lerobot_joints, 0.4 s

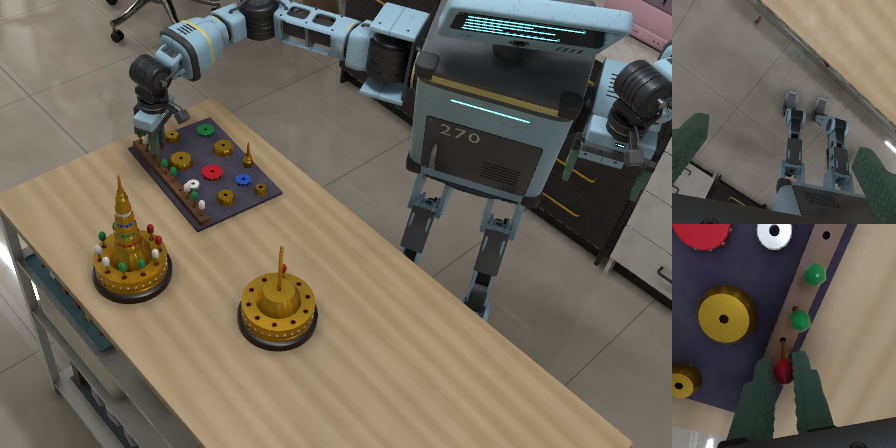R joints 115 101 -102 80 -90 82 -113, 285 -724 90, 0 0 -100, 100 3 0, 15. L joints 8 143 43 108 144 -89 45, 364 233 427, 0 0 -100, 0 -100 0, 110. Torso joints 453. Base. Camera 1525 57 1356, -67 -17 -72, -34 94 9
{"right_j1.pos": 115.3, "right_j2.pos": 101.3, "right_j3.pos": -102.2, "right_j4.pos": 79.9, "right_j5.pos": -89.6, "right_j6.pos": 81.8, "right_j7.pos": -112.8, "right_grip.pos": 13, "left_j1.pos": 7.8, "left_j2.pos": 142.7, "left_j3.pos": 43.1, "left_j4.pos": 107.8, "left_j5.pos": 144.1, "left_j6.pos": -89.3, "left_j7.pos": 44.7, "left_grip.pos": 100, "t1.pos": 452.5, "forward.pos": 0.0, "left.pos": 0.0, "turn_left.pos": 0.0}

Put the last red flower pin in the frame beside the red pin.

{"right_j1.pos": 120.9, "right_j2.pos": 101.0, "right_j3.pos": -92.3, "right_j4.pos": 86.8, "right_j5.pos": -92.4, "right_j6.pos": 97.2, "right_j7.pos": -109.1, "right_grip.pos": 0, "left_j1.pos": 7.8, "left_j2.pos": 142.7, "left_j3.pos": 43.1, "left_j4.pos": 107.8, "left_j5.pos": 144.1, "left_j6.pos": -89.3, "left_j7.pos": 44.7, "left_grip.pos": 100, "t1.pos": 452.7, "forward.pos": 0.0, "left.pos": 0.0, "turn_left.pos": 0.0}
